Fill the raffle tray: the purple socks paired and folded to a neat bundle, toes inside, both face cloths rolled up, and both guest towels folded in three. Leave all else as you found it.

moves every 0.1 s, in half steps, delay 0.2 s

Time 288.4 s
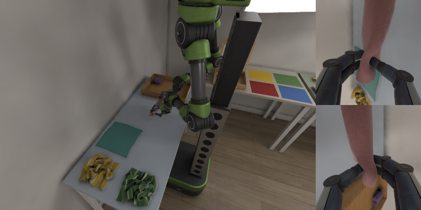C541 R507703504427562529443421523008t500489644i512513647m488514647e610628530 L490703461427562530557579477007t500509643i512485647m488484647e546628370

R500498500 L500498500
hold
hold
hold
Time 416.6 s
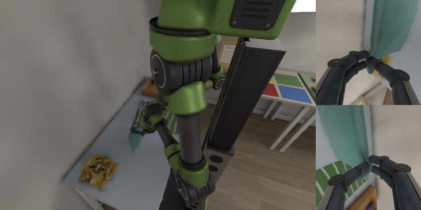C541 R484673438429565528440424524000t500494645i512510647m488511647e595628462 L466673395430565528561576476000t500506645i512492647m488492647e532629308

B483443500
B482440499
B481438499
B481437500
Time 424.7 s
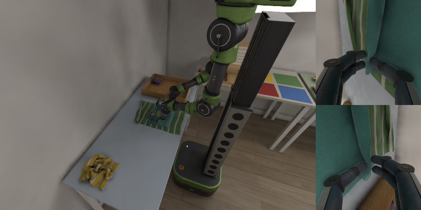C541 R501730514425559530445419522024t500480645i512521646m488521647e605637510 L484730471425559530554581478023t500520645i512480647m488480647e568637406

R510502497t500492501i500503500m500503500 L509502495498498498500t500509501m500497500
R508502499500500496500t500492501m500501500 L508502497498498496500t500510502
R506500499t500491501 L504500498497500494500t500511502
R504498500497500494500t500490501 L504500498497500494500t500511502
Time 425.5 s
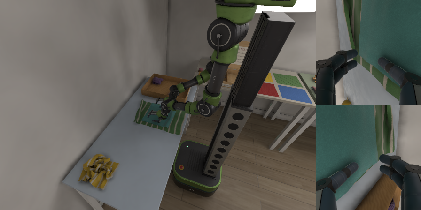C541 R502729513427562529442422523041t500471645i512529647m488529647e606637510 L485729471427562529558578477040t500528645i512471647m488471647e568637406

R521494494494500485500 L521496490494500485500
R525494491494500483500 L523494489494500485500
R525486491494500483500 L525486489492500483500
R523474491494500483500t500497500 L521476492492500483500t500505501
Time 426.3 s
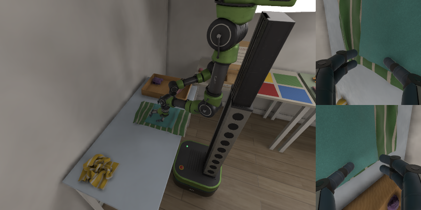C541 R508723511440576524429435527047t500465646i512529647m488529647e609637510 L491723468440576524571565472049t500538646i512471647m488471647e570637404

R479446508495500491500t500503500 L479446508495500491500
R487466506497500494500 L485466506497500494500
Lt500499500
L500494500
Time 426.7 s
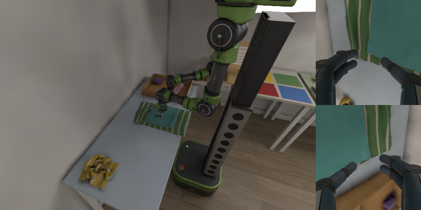C541 R504714512445580522425441529042t500470646i512529647m488529647e606637510 L488714469445581522575559470042t500531646i512471647m488471647e567637406

hold
hold
hold
R500500500
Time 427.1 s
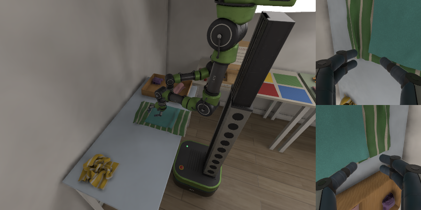C541 R505713512445581522425441529042t500470646i512529647m488529647e606637510 L488713469446581522575559470042t500530646i512471647m488471647e567637407

R498500500 L500500500
R498500500 L500500500
hold
hold
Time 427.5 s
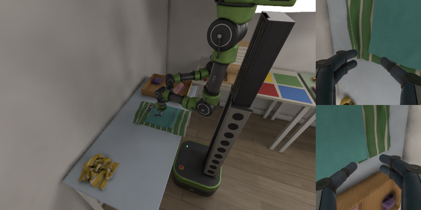C541 R504713512445581522425441529042t500470646i512529647m488529647e605637510 L487713469446581522575558470042t500530646i512471647m488471647e567637407

hold
B503500500
B513501500
B527503499
B538504499
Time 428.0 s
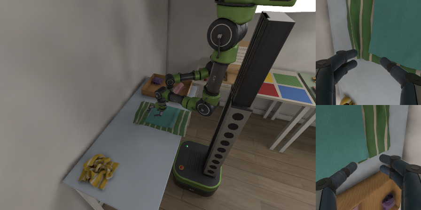C541 R504713512445581522425441529042t500470646i512529647m488529647e603637511 L487713470445581522575559470042t500530646i512471647m488471647e565637407

R488506501 B544504499
B546504500
B543504500
L506498497 B535503499
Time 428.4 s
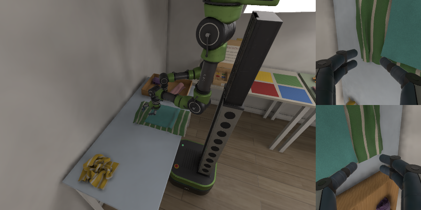C541 R487713517445581522425441529042t500470646i512529647m488529647e585637516 L470713475446581522575559470042t500530646i512471647m488471647e547637413

B523502499
hold
hold
hold
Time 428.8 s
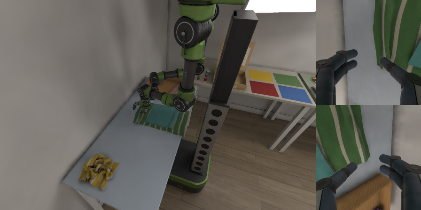C541 R473714521446581522425441530042t500470646i512529647m488529647e576637519 L456714479446581522576558470042t500530646i512471647m488471647e537637415

hold
hold
hold
hold
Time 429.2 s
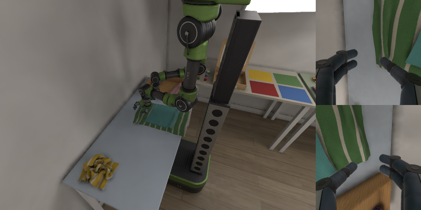C541 R476713521445580522425441529042t500470646i512529647m488529647e576637519 L459713478445581522575559470042t500530646i512471647m488471647e537637416

hold
hold
hold
hold
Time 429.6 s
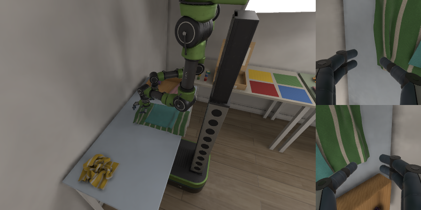C541 R474713521445581522425441529042t500470646i512529647m488529647e576637519 L457714479446581522575558470042t500530646i512471647m488471647e537637416

hold
hold
R496504504500498496500t500503500i500497500m500497500 L500502496500498496500t500497500i500503500m500503500
R493506511497496492500t500505499 L499506492497494490500t500495499i500504499
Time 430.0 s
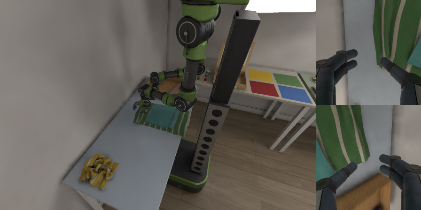C541 R474713521445581522425441529042t500470646i512529647m488529647e575637519 L457713479446581522575559470042t500530646i512471647m488471647e537637416

R488512517494492487500t500502500 L498512486496488484500t500497500i500502500
R481516524494490483500t500505499i500496499m500496499 L496516482494486481500t500495499i500504499m500504499
R477520529494490479500t500499500i500499500m500499500 L496520480493484477500t500500501i500500501m500501500
R475522531493490477500t500499500 L494520479493482475500t500501500
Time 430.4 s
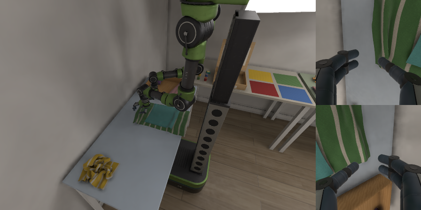C541 R473715523449584519421446528036t500473645i512526646m488526646e570637519 L457715477450585518580553472035t500527645i512474646m488474646e534637418

R475522531493490477500 L494520479493482475500i500499500m500499500
R477520529494488479500i500501500m500501500 L494520479493482475500t500501500m500499500
R483516524494490481500 L496516482494486479500
R486512520494492485500 L498512486494488483500
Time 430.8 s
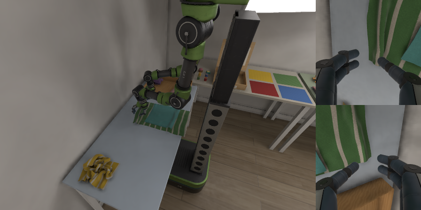C541 R469719528459591512413458525035t500473645i512525646m488525646e557635520 L456719473461592510589540479035t500527645i512474647m488475646e528637422

L499506492
hold
R502500500
hold
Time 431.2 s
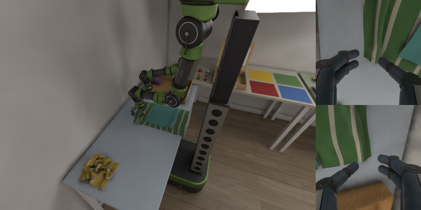C541 R466721531466594508409466522036t500473645i512526646m488526646e550633522 L455721471469595505594531484035t500527645i512474646m488474646e524636425

hold
hold
hold
hold
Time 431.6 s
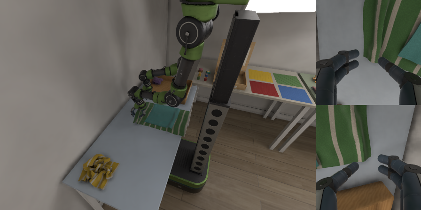C541 R466721531467594508409466522036t500473645i512526646m488526646e550633522 L455721471470595505594531484035t500527645i512474646m488474646e524636425

R502498500
R504496500
hold
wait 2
R502500500
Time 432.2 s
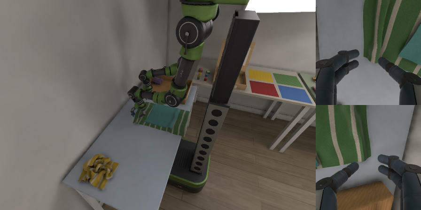C541 R467721531467594508409466522036t500473645i512526646m488526646e550633522 L455721471470595505594531484035t500527645i512474646m488474646e524636425

hold
R500504498500500498500 L502504500500500498500
R498512496499500492500 L500512500499500492500
R495522493498500484500 L500522500498500484500
R493532491496500478500 L496532500497500476500
R493536491495500474500 L496536500497500474500
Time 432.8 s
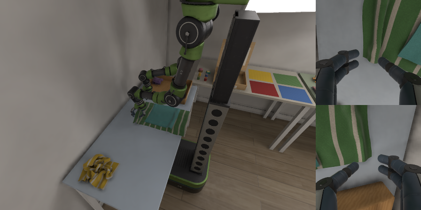C541 R466723531469595507408468522036t500473645i512526646m488526646e546632522 L455723471472596504594528484035t500527645i512474646m488474646e521636426

R493538491493500475500 L496536500497500474500
R495534493494500479500 L498534500498500478500
R501530494 L500532500498500480500
R506522495 L502526500496500484500
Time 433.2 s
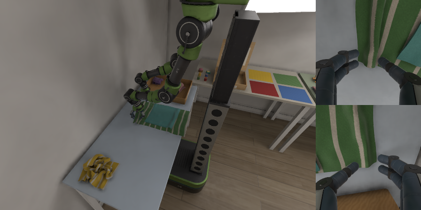C541 R465729529483598504404482523036t500473645i512526646m488526646e528624524 L455729471487599503598514483035t500527645i512474646m488474646e510632433

R506516497500500500500 L502518500497500488500
R504510498500500504500 L502510500499500492500
hold
hold
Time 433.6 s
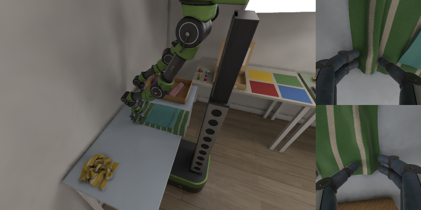C541 R465734529487599503404486523036t500473645i512526646m488526646e519617525 L455734471496600501598505483035t500527645i512474646m488474646e501628437

Rt500499501
R504502500
hold
hold
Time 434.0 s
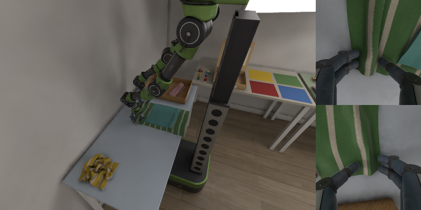C541 R465734529486599503404485523035t500474645i512526646m488526646e519617525 L455734471497600501598503483035t500527645i512474646m488474646e500627438

Rt500498502
hold
Rt500497502
hold
L502498500
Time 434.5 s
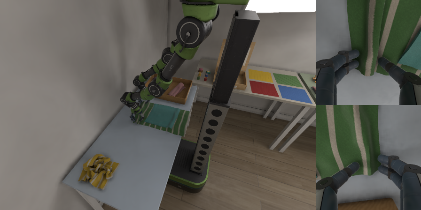C541 R465734529486599503404486523035t500474646i512526646m488526646e519618525 L455734471497600501598503483035t500527645i512474646m488474646e500627438

hold
Rt500496501
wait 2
Rt500505500i500496500m500496500 Lt500495500i500504500m500504500
R506502499 L502498498
Rt500505500i500496500m500496500 Lt500495500i500504500m500504500
R504498500t500505500i500496500m500496500 Lt500495500i500504500m500504500
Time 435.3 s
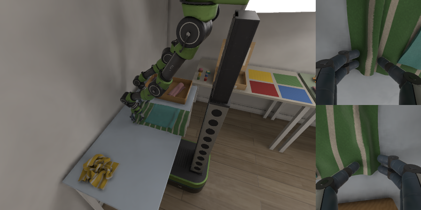C541 R465734528486599503404486523030t500477646i512524646m488524646e520618525 L455734471497600501598503483029t500524645i512477646m488477646e500627438

Rt500505500i500496500m500496500 L502498500t500495500i500504500m500504500
Rt500505500i500496500m500496500 Lt500495500i500504500m500504500
Rt500505500i500496500m500496500 L502500500t500495500i500504500m500504500
Rt500505500i500496500m500496500 L504502500t500495500i500504500m500504500
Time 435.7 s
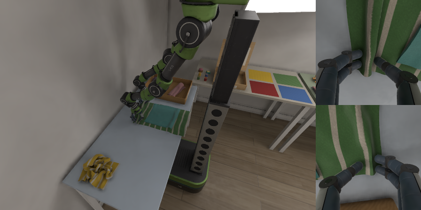C541 R465734528485599503404485523020t500482645i512519646m488519646e522619524 L455734471497600501598503483019t500518645i512481646m488481646e500628437

Rt500505500i500496500m500496500 L502502500t500495500i500504500m500504500
R502500500t500505500i500496500m500496500 L502502500t500495500i500504500m500504500
Rt500505500i500496500m500496500 Lt500495500i500504500m500504500
Rt500505500i500496500m500496500 Lt500496500i500504500m500504500
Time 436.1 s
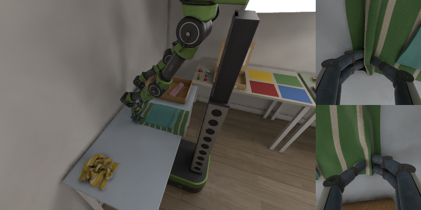C541 R465734528485599503404485523009t500488646i512515646m488515646e522619524 L455734471497600501598503483009t500512645i512486646m488486646e500627438

R504500500t500505500i500496500m500496500 Lt500495500i500505500m500505500
R502500500t500505500i500495500m500495500 Lt500495500i500505500m500505500
Rt500505500i500495500 Lt500500499i500505500m500505500
Rt500505500i500495500m500495500 Lt500500499i500506499m500506499
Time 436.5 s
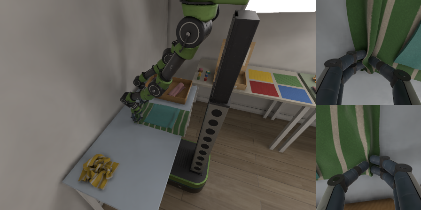C541 R465734529485599503404485523000t500494646i512510646m488510646e520618524 L455734471497600501598503483003t500509646i512488647m488489647e500627438

R502500500i500495500m500495500 Li500502499m500507499
Rt500501499i500494499m500494499 L504502498m500506499
R504500500i500492499m500492499 Lt500499500m500506500
Ri500492499m500497499 Lm500506500
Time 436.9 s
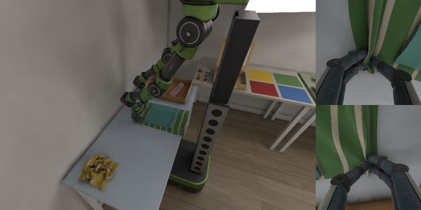C541 R465734529485599503404485523000t500495647i512508648m488509648e519617525 L455734471496600501598504483001t500511646i512491647m488493647e500627438

Rt500509496i500494497m500494497 Lt500498499m500502499
Rt500516493i500490494m500489494 Lt500491496i500505498m500506496
Rt500520490i500486492m500485493 Lt500486493i500510496m500510494
Rm500485493 Lt500483492i500512495m500513494
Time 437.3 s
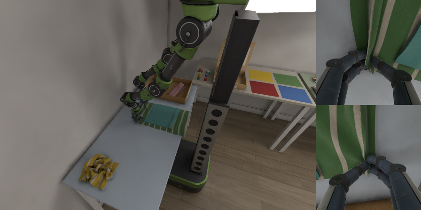C541 R465734529485599503404485523000t500495646i512507648m488508647e520618524 L455734471497600501598504483000t500510645i512491646m488495647e500627438

Lt500485493
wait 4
R504500500
L504502498
hold
hold
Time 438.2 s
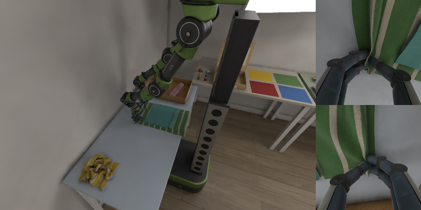C541 R465734528485599503404485523000t500496646i512507647m488508647e519617525 L455734471496600501598504483000t500508644i512493646m488495646e500627438

hold
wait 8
R506496499500502502500 L502500500500500502500
R506490499500502504500 L502494500501502506500
R510480499501504508500 L500488500501504510500
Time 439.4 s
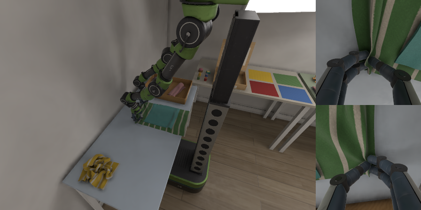C541 R465734528485599503404485524000t500496646i512507647m488508647e520618524 L455734471496600501598504483000t500508644i512493646m488495646e500627438

R514470498503504510500 L502482500502506514500
R518466496503504512500 L502476500502508516500
R517464494504504514500 L504474498502508518500
R519462494504506514500 L506472497504508518500
